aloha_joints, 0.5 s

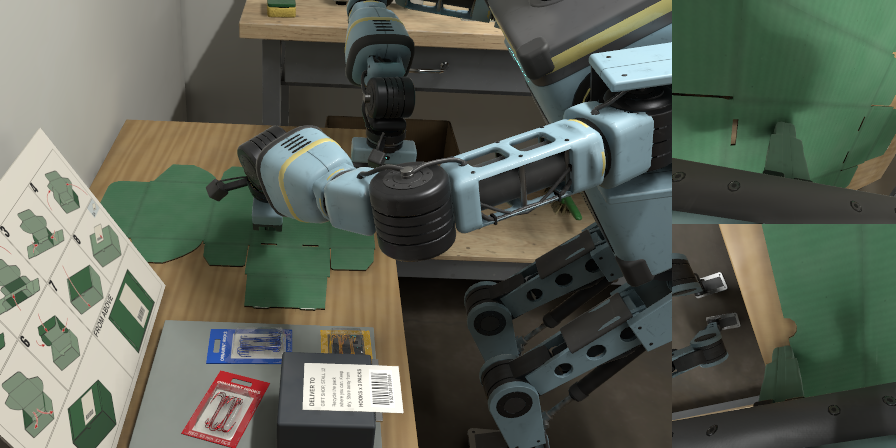R joints 131 16 -115 118 84 -66 12, 383 -37 733, 3 0 -100, 100 0 3, 0. L joints 112 28 -93 84 -82 57 -130, 572 48 735, 1 -48 -88, -1 -88 48, 0. Torso joints 304. Base. Camera 497 1166 1450, -3 -84 -54, -100 0 5
[1.954, 0.492, -1.629, 1.462, -1.426, 0.994, -2.275, 0.00, 2.287, 0.279, -2.014, 2.064, 1.459, -1.158, 0.212, 0.00, 0.304, 0.000, 0.000, 0.000]

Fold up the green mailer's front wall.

[1.929, 0.472, -1.644, 1.427, -1.438, 0.981, -2.289, 0.00, 2.399, 0.256, -2.018, 2.179, 1.290, -1.214, 0.406, 0.00, 0.305, 0.000, 0.000, 0.000]
